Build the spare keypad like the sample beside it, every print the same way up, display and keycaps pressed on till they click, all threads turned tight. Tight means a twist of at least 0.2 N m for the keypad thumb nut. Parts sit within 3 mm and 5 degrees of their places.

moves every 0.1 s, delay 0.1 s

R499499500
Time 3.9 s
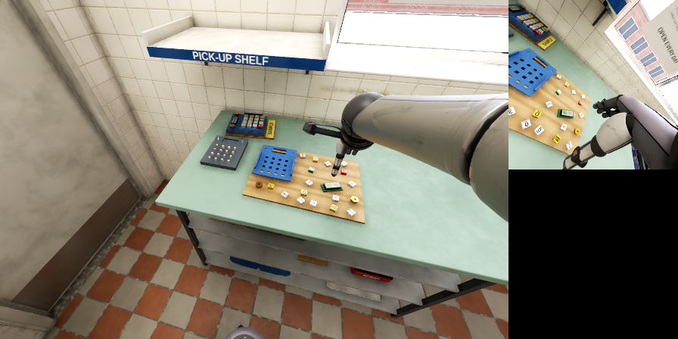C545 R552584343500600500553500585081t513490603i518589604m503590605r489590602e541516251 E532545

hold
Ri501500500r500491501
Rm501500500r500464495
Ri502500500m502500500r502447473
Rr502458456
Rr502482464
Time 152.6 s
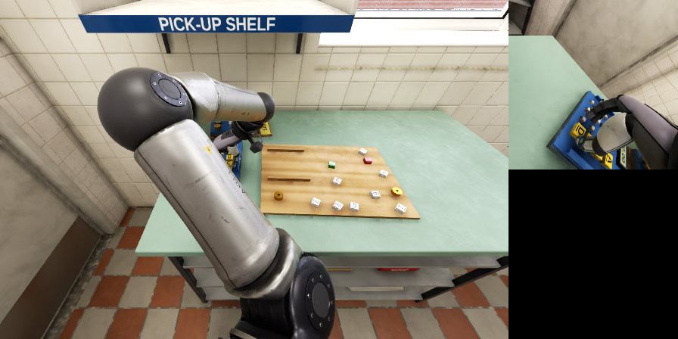C545 R477599357500600500400500507031t513518604i520561605m506561605r492534555e469526299 E433545

R511501500500496497500
R519502500500493496500
R520506500500493496500
R513509500
R506512500
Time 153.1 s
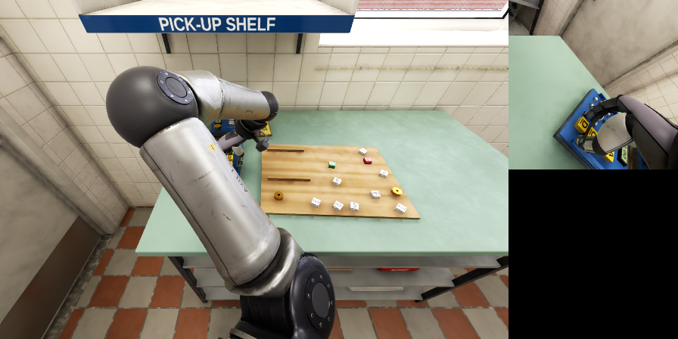C545 R481601358503600500400503501031t513518604i520561605m506561605r492534555e471527302 E433545

R502514499
R501515499
R501519499500500499500e496509507
R501519500m500501501e495509506
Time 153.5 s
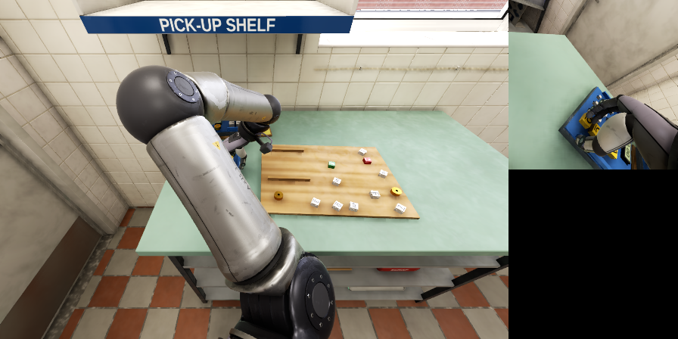C545 R482602358502600501400502500030t513518604i520560605m505561604r492534555e472527304 E433545

Ri500502501
Rm500502502
Ri500504502m500503503
Rm500504503
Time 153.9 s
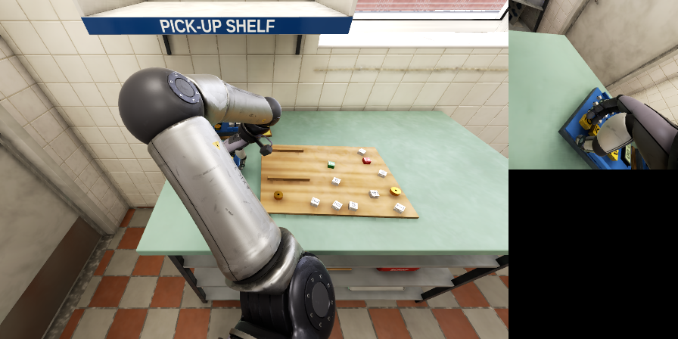C544 R481603359501600501400501500029t513518604i519559604m505559604r492534555e471528305 E433545

Ri500505502
R503516501m501505503
R503510501i501506503m501505504
R502504501499499496500m501506504
R501503502499492496500i501506502
R500503503499485496500
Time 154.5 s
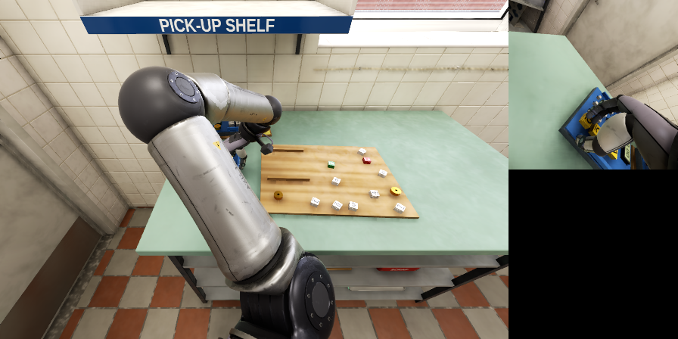C545 R482602358501600501400501499031t513518604i520561606m505561606r492534555e471527304 E433545

R499504503499482497500
R499502503500483498500
R499494501500488499500e501502504
R499486500m500505501
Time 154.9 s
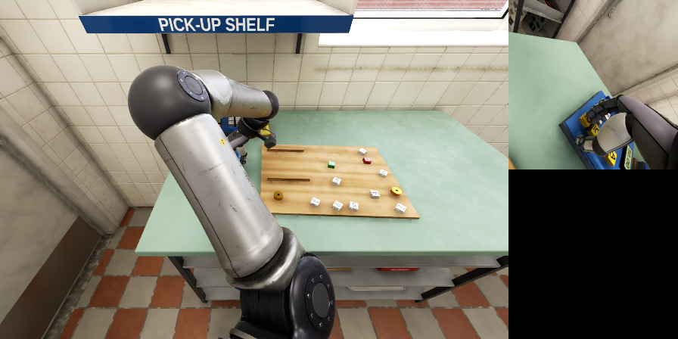C545 R482602359503600501402503482032t513518604i520563606m506561606r492534555e473528306 E433545

R499485500500497499500i500499500
Ri500497499m500499499
R500494499i500496499m500496498
hold
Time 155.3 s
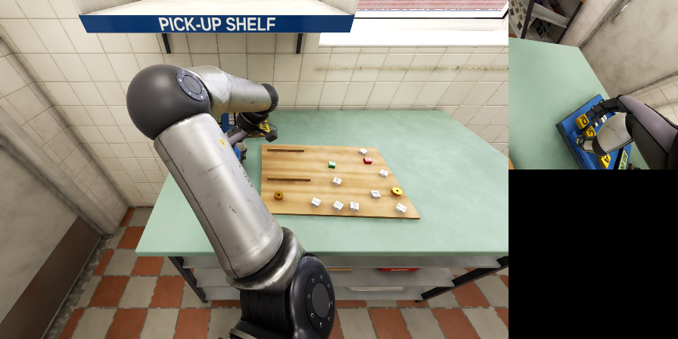C545 R482598359504600501403504478033t513518604i520563606m506564607r492534555e473527305 E433545

hold
hold
R506494500500501500500
R514490502500503500500
R527489505500512500500
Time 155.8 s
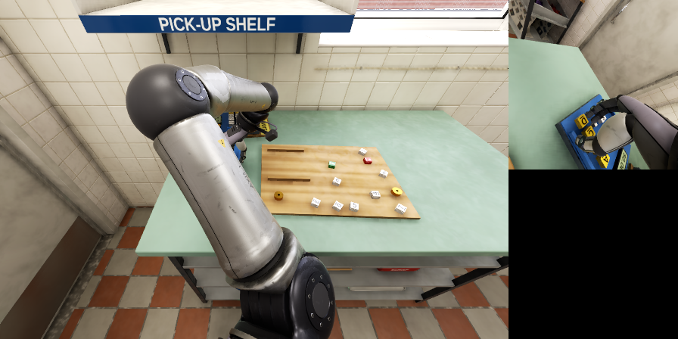C545 R482598359504600501403504478031t513518604i520561605m506561605r492534555e473527305 E433545

R539491508500522500500e514497508
R550494511500533501500e516498511
R558496513500541501500e518499513
R563498514500545501500e520500514
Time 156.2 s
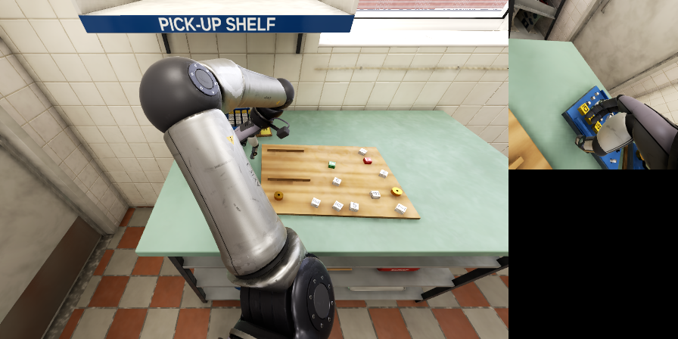C545 R494595362503600500400503502031t513518604i520561605m506561605r492534555e479526308 E433545

R565499514500547500500e520501515
R566500514501547500500e520503515
R566500515501547500500e519505516
R566500515501547500500e519507516
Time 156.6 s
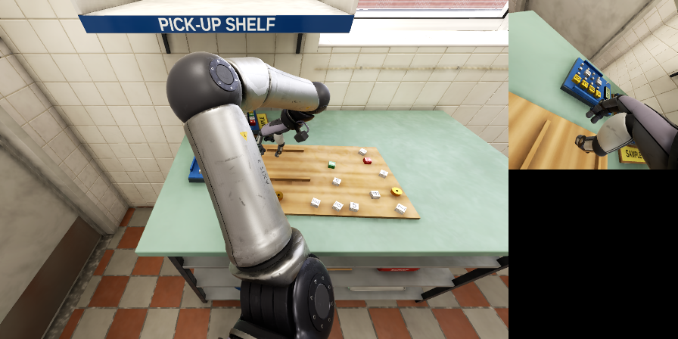C545 R512595366502600498410503543031t513518604i520561605m506561605r492534555e483526311 E433545

R566499515501547500500e518508517
R566499514501548500500e517510517
R566499514501548500500e516512518
R566499514501548500500e515514518
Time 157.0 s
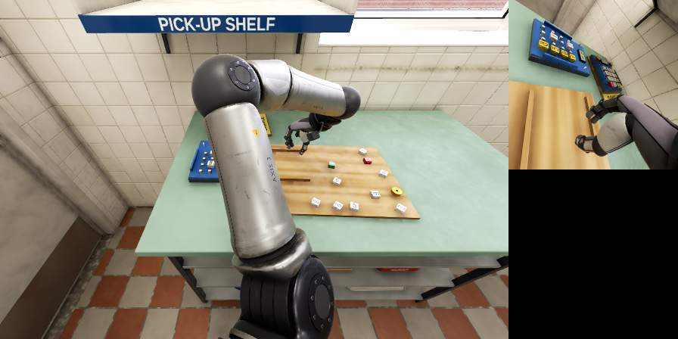C545 R532595371501600498442502582031t513518604i520561605m506561605r492534555e489528316 E433545

R566499515501547499500e516517519
R566499515501547499500e516519519
R566499515501547499500e516522520
R566499514501547499500e518525521
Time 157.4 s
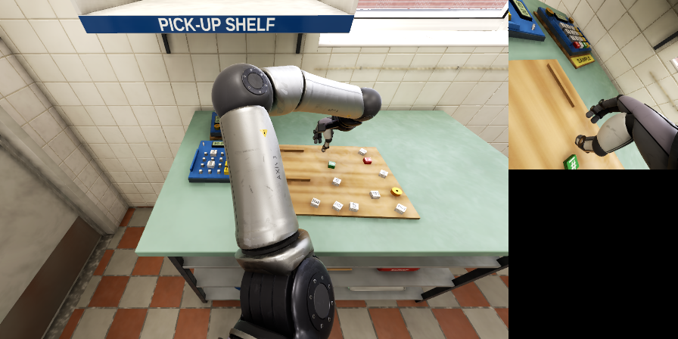C545 R552595376500600498490502599031t513518604i520561605m506561605r492534555e494533322 E433545

R565499514501547499500e520528522
R565500515501547499500e522532522
R563501515502547499500
R558504513502543499500
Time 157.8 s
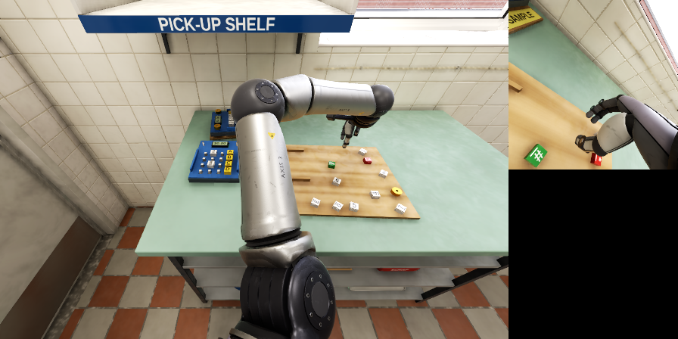C545 R575595382499600498545502589031t513518604i520561605m506561605r492534555e502543330 E433545

R550507511501537499500
R536512508501527499500
R523515505501517499500
R511513502
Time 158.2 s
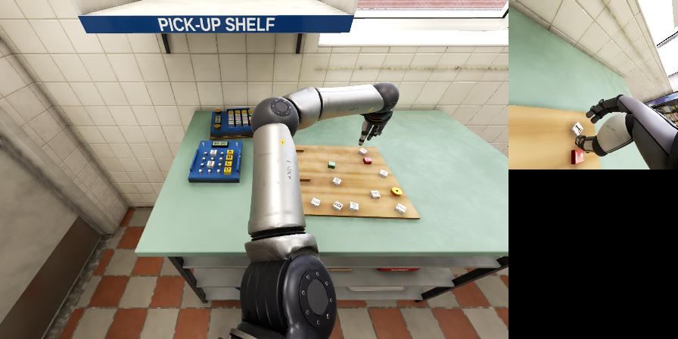C545 R589597385499600499573501568031t513518604i520561605m506561605r492534555e508550333 E433545

hold
hold
hold
hold
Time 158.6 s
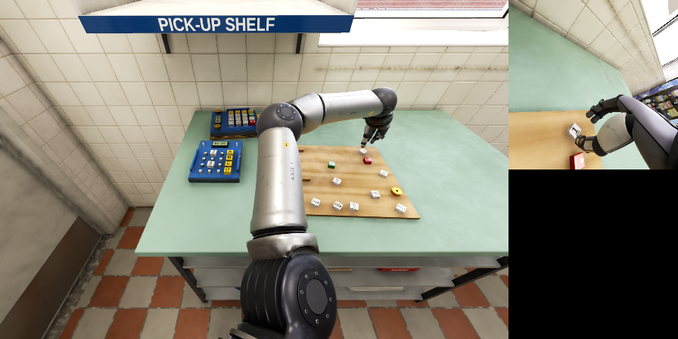C545 R592600386500600500578500563031t513518604i520561605m506561605r492534555e510553334 E433545

hold
R499508500500499500500
R499516500500498500500
R499522500
R499522499
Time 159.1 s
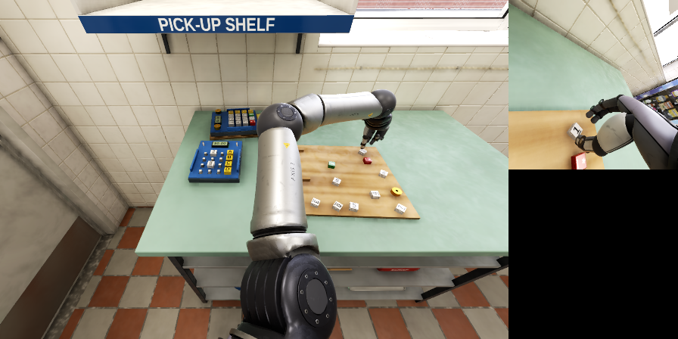C545 R592603386500600500577500564031t513518604i520561605m506561605r492534555e510553335 E433545

R499516499
hold
hold
hold
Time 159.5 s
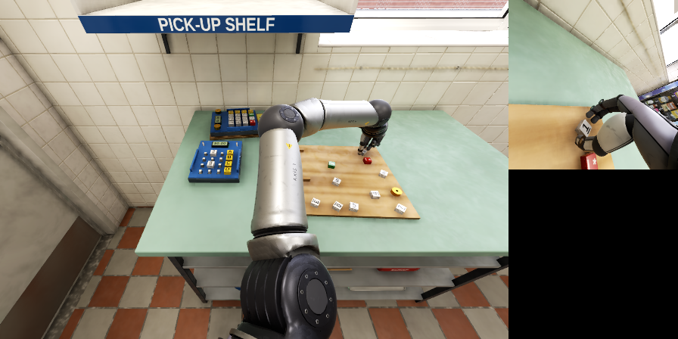C545 R592608386500600500577500564031t513518604i520561605m506561605r492534555e510554335 E433545

hold
hold
Rt500504500i500494500m500495500
hold
Rt500504500i499494500m500495500
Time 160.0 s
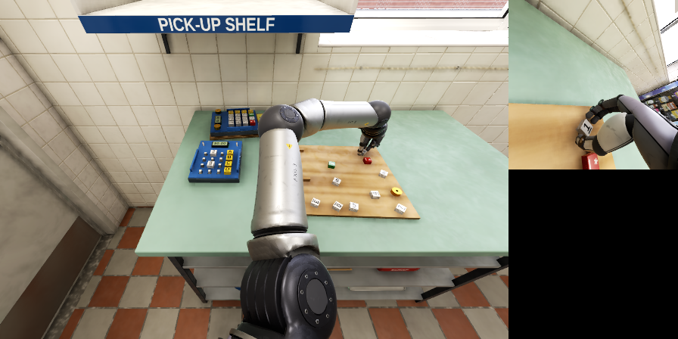C545 R592608386500600500577500564027t513519604i520558606m506559605r492534555e510554335 E433545

Rt500504500i499495500m500495500
Rt500504500i500497500m500496500
Rt500504500
Rt500502499i500498499
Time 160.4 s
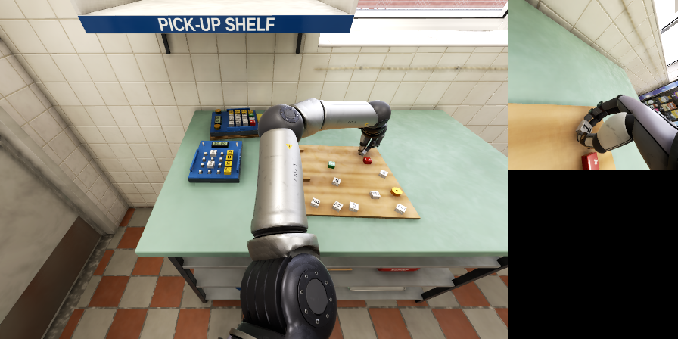C545 R592608386500600500577500564018t513523605i520553606m506554605r492534555e510554335 E433545

Rt500506498i499495498m499497498r500500499
Rt501510497i499494498m499495498r500500497
Rt501511497
R499493499
